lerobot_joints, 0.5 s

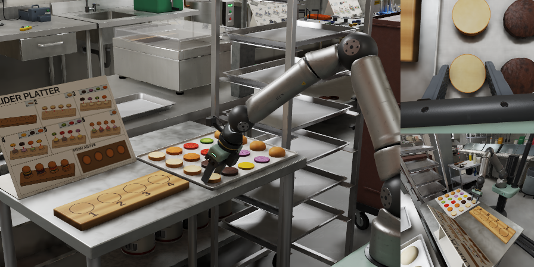R joints 31 36 46 108 122 -27 44, 628 56 21, 46 7 -88, 14 -99 0, 52. Torso joints 459. Camera -555 1243 725, 68 -66 -32, -69 -72 0
{"j1.pos": 30.7, "j2.pos": 35.5, "j3.pos": 46.4, "j4.pos": 108.4, "j5.pos": 121.7, "j6.pos": -26.8, "j7.pos": 44.2, "grip.pos": 48, "t1.pos": 459.0}

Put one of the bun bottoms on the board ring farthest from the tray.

{"j1.pos": 33.6, "j2.pos": 34.1, "j3.pos": 50.4, "j4.pos": 107.2, "j5.pos": 125.7, "j6.pos": -30.0, "j7.pos": 40.2, "grip.pos": 47, "t1.pos": 458.9}
